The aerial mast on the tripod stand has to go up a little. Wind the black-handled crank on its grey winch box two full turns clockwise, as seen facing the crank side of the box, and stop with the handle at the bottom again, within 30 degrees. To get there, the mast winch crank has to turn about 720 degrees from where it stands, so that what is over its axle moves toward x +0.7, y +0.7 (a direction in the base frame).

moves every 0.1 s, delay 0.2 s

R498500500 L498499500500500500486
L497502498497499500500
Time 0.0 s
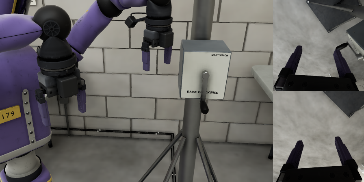C527 R462572369500600500577500564068e407536362 L512566424500600500576500564068e477531467

L496506495492497501500
L495510492487494502500
R498499501 L496514490482491503500
L497515489480490503500
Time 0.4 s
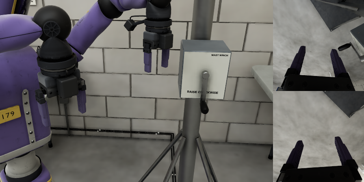C527 R462572369500600500577500564068e407536362 L512569422498599489573509568054e478534471

L498515489480489502500
L499515490480488502500
L500515492481487502500
L502515494482487502500e503533519
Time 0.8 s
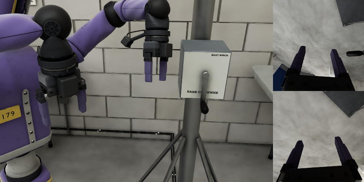C527 R462572369500600500577500564068e407536362 L512576417499591459560533573054e480545481

L504514494482487501500e499529517
L505514495482486501500e492516516
L506514497483485501500
L508514499484484500500
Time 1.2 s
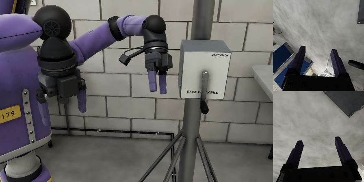C527 R462572369500600500577500564068e407536362 L514583413508576436544555571054e479556490

L510514500484484499500
L511514502485483499500
L513513503486482498500
L514513504486482497500
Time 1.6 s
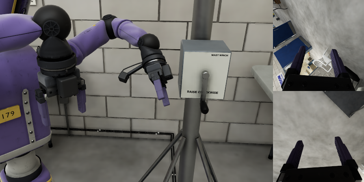C527 R462572369500600500577500564068e407536362 L519589413525559423527572564054e473555495

L513512504486482497500
L512511504486482497500e510467472
L513510504487482495500
L515510506488481494500
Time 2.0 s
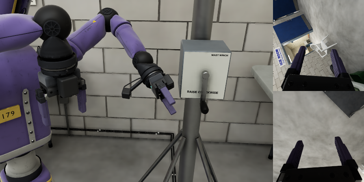C527 R462572369500600500577500564068e407536362 L525595414549540422513584552054e473545489

L515509508489481493500
L514508508489481492500
L513508508489481492500
L513507508489482491500
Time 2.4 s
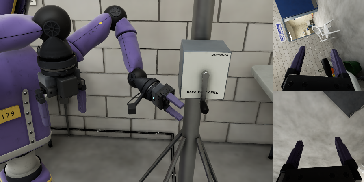C527 R462572369500600500577500564068e407536362 L532599417572521434509592539054e481548483

L512505508488483490500
L511503507488483489500
L510502507489483488500
L509501507489484488500
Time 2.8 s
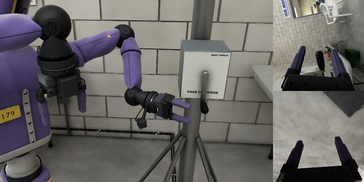C527 R462572369500600500577500564068e407536362 L539602420589499454514596525054e486567484

L509500507488485487500
L508499507487486486500
L507497506487487486500
L507495505487488486500
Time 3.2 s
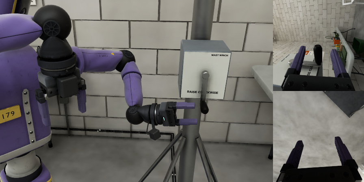C527 R462572369500600500577500564068e407536362 L544603423595475479528595512054e485589482

L508494505486489485500
L509493505487490486500
L511491504488492488500
L514489503491496491500
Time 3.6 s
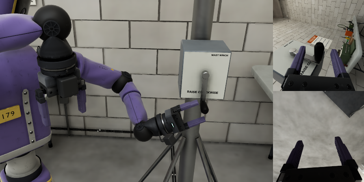C527 R462572369500600500577500564068e407536362 L548601425589454502546589500054e483604472

L517488503
L515489503
L510491502
L504494501500500500500
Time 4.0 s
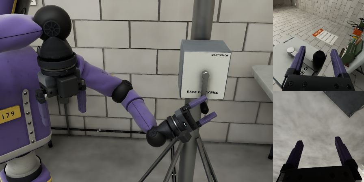C527 R462572369500600500577500564068e407536362 L555597426585447510553585495054e485606467

L500497501
hold
hold
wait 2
L497497500
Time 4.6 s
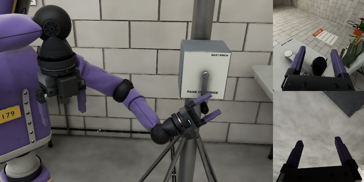C527 R462572369500600500577500564068e407536362 L557596426585448510553585495054e485605466

hold
L497498501
hold
hold
L498500500500500500464
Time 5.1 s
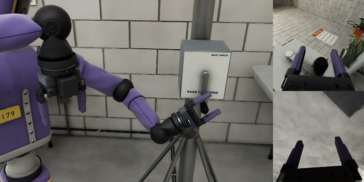C527 R462572369500600500577500564068e407536362 L557595426585448510553585495054e485605467

L499502500
hold
L498500500
hold
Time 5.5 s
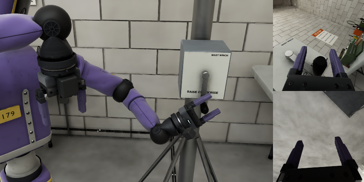C527 R462572369500600500577500564068e407536362 L557596426585448510553585495034e485605466

L496499500
L486499501
L473499502501500500492
L461496503e496496515
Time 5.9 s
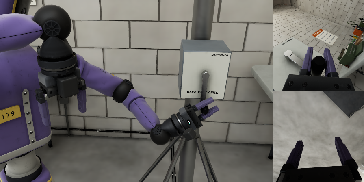C527 R462572369500600500577500564068e407536362 L557596426585448510553585495023e485605467

L456491503500500499500e497494515
L458485503
L462481503
L467476502
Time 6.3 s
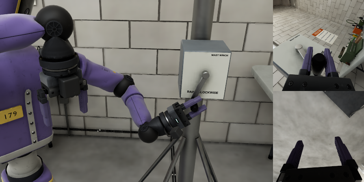C527 R462572369500600500577500564068e405535361 L544594427586449510551586496023e484602475

L471472502
L477467502
L484464501
L492461501499500496504
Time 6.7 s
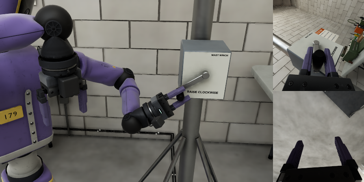C527 R462572369500600500577500564068e405535361 L534586428586450509550586496023e484596479

L500460500499500496490
L508462499
R499501500 L515462499
L524458499e506491496
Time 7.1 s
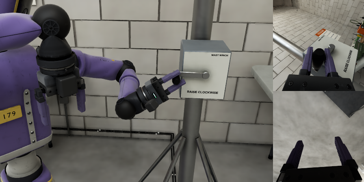C527 R461572369500600500577500564068e406535362 L532572429585449510552586496024e486590479

L529462499e506494493
L526473499e505499492
L520483499e504502493
L512489500e502503496
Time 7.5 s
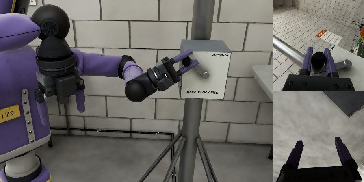C527 R462572369500600500577500564068e407536362 L541557428585448510552585496023e489588477

L503501500500500500505e501502497
L503495501499500499492
hold
hold
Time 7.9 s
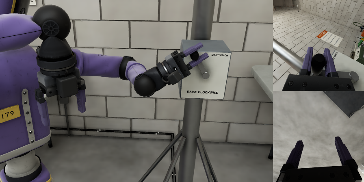C527 R462572369500600500577500564068e407536362 L545555427585448509553585495023e489588476

hold
hold
L499503500500499500510
L499503500500499500508
hold
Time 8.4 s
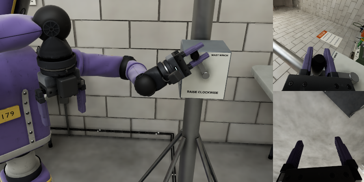C527 R462572369500600500577500564068e407536362 L545555427585448509553585495023e489588476

hold
R497499501 L501496501
L509490500
L517487499
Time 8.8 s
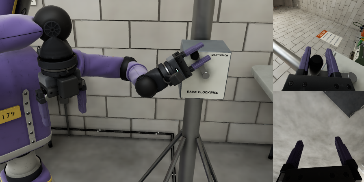C527 R462572369500600500577500564068e407536362 L546555427585448510552585495031e489588476

L523487498
L527490498
L534493498
L537499498
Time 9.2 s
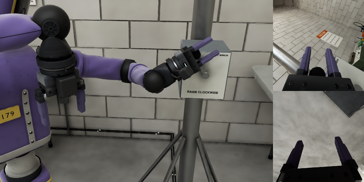C527 R461572369500600500577500564068e407536362 L553550426585448510553585496031e491590470

L537505499
L534510500
L532514501
L529521501
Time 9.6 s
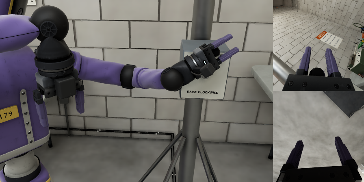C527 R461572368500600500577500564068e408536362 L566550424585448510552585496032e493592461

L525527501
L521531501
L515535501
L508536501
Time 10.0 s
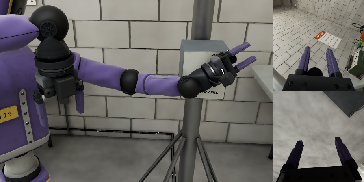C527 R461572369500600500577500564068e408536362 L578558424585449510552585495034e494592452

L502537501
L495538501
L491538501
L490534501
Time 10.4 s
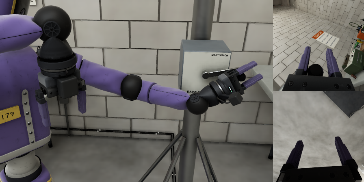C527 R462572369500600500577500564068e407536362 L582572424585449510552585495033e493596449

L488527501
L492512500
L499494500e502495498
L502487500e504491497
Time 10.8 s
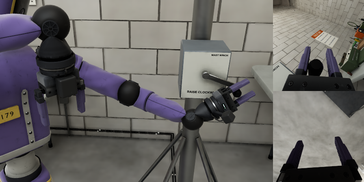C527 R461572369500600500577500564068e407536362 L579583424585449510552585495033e491600449

L500489500
hold
hold
L496497501500500499500
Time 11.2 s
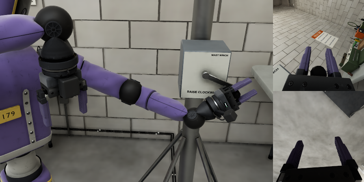C527 R462572369500600500577500564068e407536362 L581580424585448510552585495031e492597449

hold
hold
L497499501500500500487
hold
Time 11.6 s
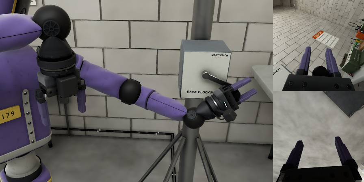C527 R462572369500600500577500564068e407536362 L581580424585448510553585495031e492597449

hold
hold
L493503501
L490514502500500500492
